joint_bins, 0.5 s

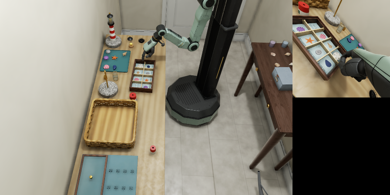R joints 4 2 129 -7 -106 2, 487 -39 87, -21 -4 -98, 96 -19 -20, 0, tips 41 93 113, 37 131 145, 7 48 77, -13 45 71. Torso joints 633. Base. Camera 1041 1440 1522, -20 -59 -79, -94 33 0

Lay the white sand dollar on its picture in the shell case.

128 116 113 129 155 131 0 128 128 128 128 128 128 128 128 128 128 128 128 128 128 128 128
